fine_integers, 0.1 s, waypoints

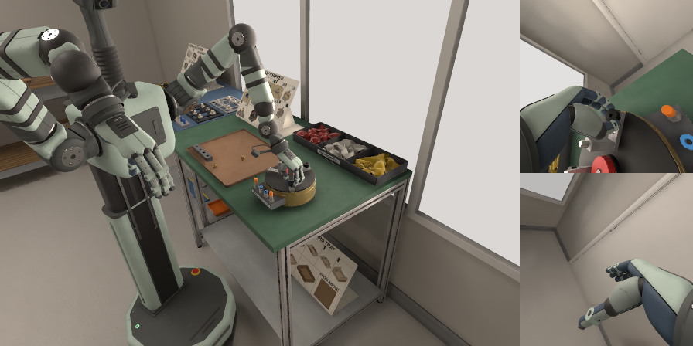R 525 -249 458, 0 0 -100, 100 0 0, 81, tips 13 -10 103, 18 89 104, 3 89 105, -11 90 102. L 472 293 108, 0 0 -100, -100 3 0, 16, tips 13 -26 104, 20 -55 105, 4 -53 104, -8 -34 52. Base. Camera 979 -505 762, -53 65 -54, 80 59 -7
52491,-24887,45813,-22205,-22213,30,8060,1254,-1027,10332,1775,8898,10427,331,8947,10526,-1055,8989,10218,47231,29313,10771,-21901,22499,-12,1554,1340,-2612,10377,1992,-5543,10531,445,-5309,10428,-848,-3402,5160,0,0,0

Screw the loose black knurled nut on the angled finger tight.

52513,-24980,45776,-22212,-22213,19,8060,1252,-1025,10333,1776,8897,10428,330,8946,10527,-1056,8988,10219,47224,29298,10788,-19197,24842,56,42,1532,-4966,9509,1786,-4020,10057,433,-4345,10044,-849,-3401,5063,26,46,-7
